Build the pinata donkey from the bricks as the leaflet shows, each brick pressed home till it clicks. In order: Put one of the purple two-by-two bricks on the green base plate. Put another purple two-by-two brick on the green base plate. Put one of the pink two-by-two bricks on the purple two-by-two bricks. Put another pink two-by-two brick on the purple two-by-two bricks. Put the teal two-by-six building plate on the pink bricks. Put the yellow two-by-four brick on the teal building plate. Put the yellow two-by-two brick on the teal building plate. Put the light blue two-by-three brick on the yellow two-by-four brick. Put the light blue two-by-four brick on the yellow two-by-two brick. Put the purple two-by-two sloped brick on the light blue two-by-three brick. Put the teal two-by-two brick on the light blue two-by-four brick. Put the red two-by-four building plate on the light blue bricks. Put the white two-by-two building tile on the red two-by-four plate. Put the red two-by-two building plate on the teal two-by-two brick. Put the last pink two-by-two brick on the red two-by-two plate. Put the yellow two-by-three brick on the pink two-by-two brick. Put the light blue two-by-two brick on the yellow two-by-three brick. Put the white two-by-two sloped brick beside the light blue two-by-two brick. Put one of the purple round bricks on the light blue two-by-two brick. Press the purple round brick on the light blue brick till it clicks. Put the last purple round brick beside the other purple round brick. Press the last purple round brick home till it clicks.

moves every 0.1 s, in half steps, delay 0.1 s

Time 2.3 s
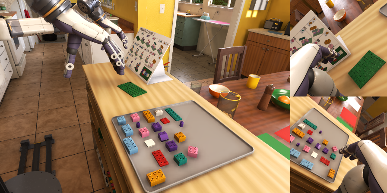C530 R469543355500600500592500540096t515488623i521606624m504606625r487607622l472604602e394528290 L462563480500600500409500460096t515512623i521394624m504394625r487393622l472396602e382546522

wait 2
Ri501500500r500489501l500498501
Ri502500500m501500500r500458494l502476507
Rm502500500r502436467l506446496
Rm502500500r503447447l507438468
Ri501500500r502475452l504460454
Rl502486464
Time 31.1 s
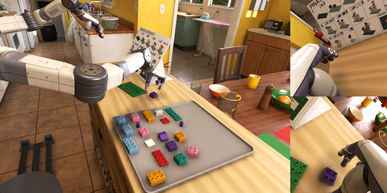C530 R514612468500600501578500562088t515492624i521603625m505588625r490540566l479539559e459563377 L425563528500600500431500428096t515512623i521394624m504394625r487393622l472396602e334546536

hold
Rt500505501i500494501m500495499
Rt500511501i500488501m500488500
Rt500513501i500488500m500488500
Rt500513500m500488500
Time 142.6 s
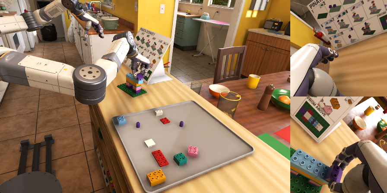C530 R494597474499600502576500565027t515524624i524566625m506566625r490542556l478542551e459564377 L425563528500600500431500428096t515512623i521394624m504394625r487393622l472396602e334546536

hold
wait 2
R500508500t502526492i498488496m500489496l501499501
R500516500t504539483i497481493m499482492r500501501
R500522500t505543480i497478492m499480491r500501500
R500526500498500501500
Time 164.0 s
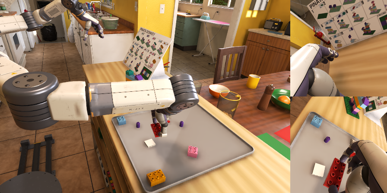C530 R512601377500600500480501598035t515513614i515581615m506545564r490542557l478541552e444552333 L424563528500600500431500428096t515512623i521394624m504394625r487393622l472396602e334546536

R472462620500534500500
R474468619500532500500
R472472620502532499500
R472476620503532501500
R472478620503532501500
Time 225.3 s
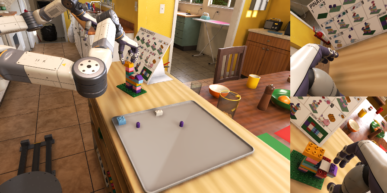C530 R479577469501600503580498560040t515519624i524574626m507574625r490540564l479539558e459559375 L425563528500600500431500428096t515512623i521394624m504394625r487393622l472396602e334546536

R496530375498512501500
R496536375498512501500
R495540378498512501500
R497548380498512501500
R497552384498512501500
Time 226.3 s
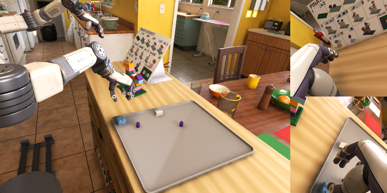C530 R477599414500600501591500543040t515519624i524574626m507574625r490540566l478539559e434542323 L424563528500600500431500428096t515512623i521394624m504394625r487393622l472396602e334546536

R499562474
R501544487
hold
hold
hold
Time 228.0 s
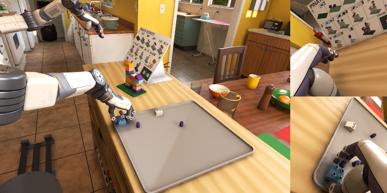C530 R477618407499600500592501539034t515522624i524571625m507572625r490540566l478539559e433542321 L425563528500600500431500428096t515512623i521394624m504394625r487393622l472396602e334546536

Rt500503500i500496500m500495500
Rt500499500i500501500m500495500
Rt499500500i500499500m500499500
Rt500506499i499497499m499498499r500500499
Rt501513498i499494499m499496498r500500497l501500498
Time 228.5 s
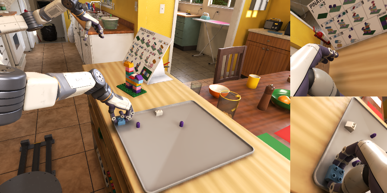C530 R477618407500600500592500539030t515523624i524568625m507568626r490540566l478539559e433542321 L425563528500600500431500428096t515512623i521394624m504394625r487393622l472396602e334546536

Rt501515496i499493498m499494497
Rt501514497r500500497l501501497
Rt501514497i499492498m500493498r500500497
Rl501500498
Rr500500497l500500498
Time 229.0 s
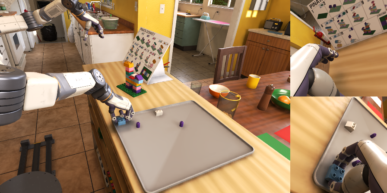C530 R477618407500600500592500539027t515525624i524567625m506567625r490540562l479540556e433542321 L425563528500600500431500428096t515512623i521394624m504394625r487393622l472396602e334546536

Rl500500498
R500490500
R500470500r500501497l500501498
R501442504
R502418513501498497500
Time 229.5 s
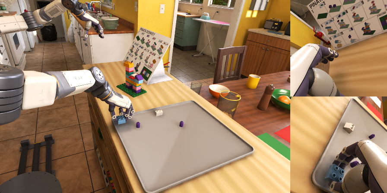C530 R477615407500600500592500539027t515525624i524567625m506567625r490541558l479540553e432541321 L425563528500600500431500428096t515512623i521394624m504394625r487393622l472396602e334546536

R501406531500496500500r499501498l500501498
R501404555500492500500
R502412578500490500500
R503422594500488500500r500502499
R506430602500488500500
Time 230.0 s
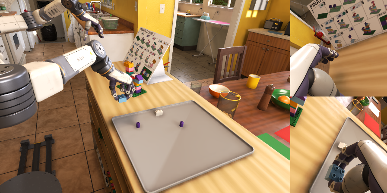C530 R478594418500600500590499544027t515525624i524567625m506567625r490542556l478542551e435544324 L424563528500600500431500428096t515512623i521394624m504394625r487393622l472396602e334546536

R505438608500486500500
R504446610500486500500
R503452613500488500500e561536620
R503458616502488499500e552522624
R504462618502488499500e542512621
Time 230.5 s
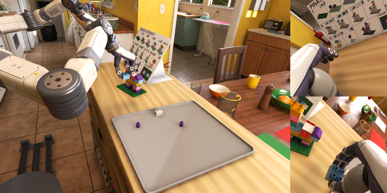C530 R479580444500600500585500553027t515525624i524567625m506567625r490543555l478542551e452556348 L425562528500600500431500428096t515512623i521394624m504394625r487393622l472396602e334546536

R505470619502488499500
R505472619502488499500
R502480619500486500500
R503486616501486497500
R503498606501486497500
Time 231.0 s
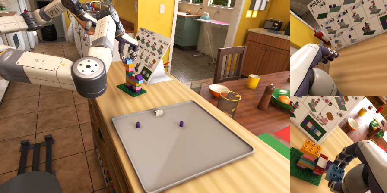C530 R480574472500600500579500562027t515525624i524567625m506567625r490543555l478542551e459558377 L425563528500600500431500428096t515512623i521394624m504394625r487393622l472396602e334546536

R503510592502488499500
R503520565502490499500t500514497
R503526537502494499500
R502524513
R499514503
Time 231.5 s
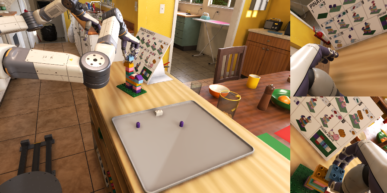C530 R480577489501600501573499568027t515525624i523566625m506567625r490543555l478542551e459559394 L425563529500600500431500428096t515512623i521394624m504394625r487393622l472396602e334546536

hold
hold
hold
R498506501498504501500
R497510502499508503500
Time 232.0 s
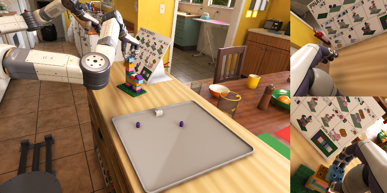C530 R480578489501600501573499568027t514525624i523566625m506567625r490543555l478542551e459560394 L424563528500600500431500428096t515512623i521394624m504394625r487393622l472396602e334546536

R498512504
R499510503
hold
hold
hold
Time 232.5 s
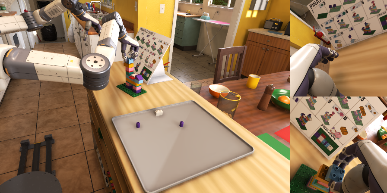C530 R480580490500600501576500565027t514525624i523566625m506567625r490543555l478542551e459561395 L424563528500600500431500428096t515512623i521394624m504394625r487393622l472396602e334546536

R500502500
hold
R500504500
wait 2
R501504497t502515496
R502504496501502502500
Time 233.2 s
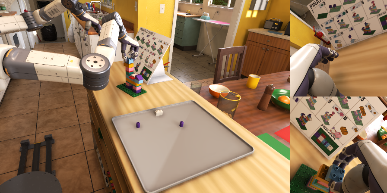C530 R480580490500600501576500565027t514525624i523566625m506567625r490543555l478542551e459561395 L424563528500600500431500428096t515512623i521394624m504394625r487393622l472396602e334546536

R503504498
hold
R501502502501500502500
hold
R498502501
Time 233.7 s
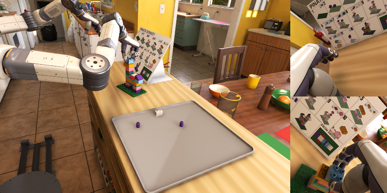C530 R480580489499600502576500565027t515525624i524567625m506567625r490543555l478542551e459561394 L424563528500600500431500428096t515512623i521394624m504394625r487393622l472396602e334546536

hold
R499502498
hold
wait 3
R501508502t502525492i499487497m500488496r500499501l500500501
R501516502t504538484i498480494m499481492
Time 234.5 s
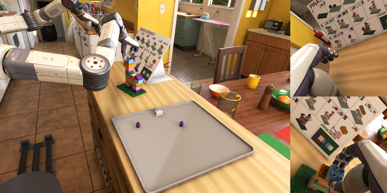C530 R480580489499600502576500565027t515525624i524567625m506567625r490543555l478542551e459561394 L424563528500600500431500428096t515512623i521394624m504394625r487393622l472396602e334546536

R500522500t505542480i497478492m499479490r500500501
R502526499t505543479i496477491m499479490
R503526501t505542480l500500499
Rt506542480r500500499
R501512502
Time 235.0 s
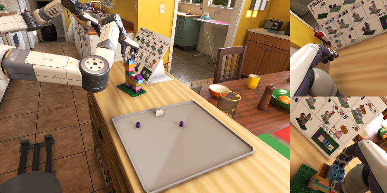C530 R480582489499600503576499565025t514526624i522566625m507567625r490543557l478542551e459562394 L424562528500600500431500428096t515512623i521394624m504394625r487393622l472396602e334546536

R501504502e502492499
R501502502
hold
hold
Rt504533487i499483494m498484493
Rt501512497i500494498m499494498
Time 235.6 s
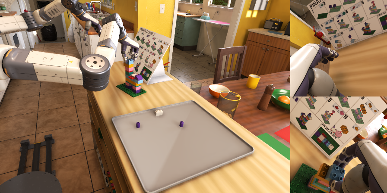C530 R480582489499600502576500565025t514526624i523566625m506567625r490543556l478542551e459561394 L424562528500600500431500428096t515512623i521394624m504394625r487393622l472396602e334546536

R501502502t500499500i500501500m500501500
Rt500497500i499503500m501503500
Rt500495500i499505500m501505500
Rt501493500i500508500m500508500r500500503l501499504
Ri501505500m500505500r500499504l500499503
Rt501498500m499502500r500498507l501498506
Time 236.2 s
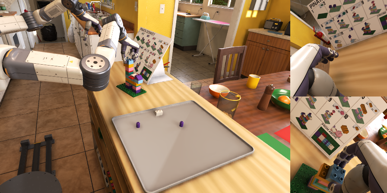C530 R480582489498600502576500565039t515519624i522573625m507574625r490543557l478541552e459561394 L425563528500600500431500428096t515512623i521394624m504394625r487393622l472396602e334546536

Rt500501500r500499504l500499503
Rr499501504
R502496499r500500502l500500502
R502482499r500500502
R500466500
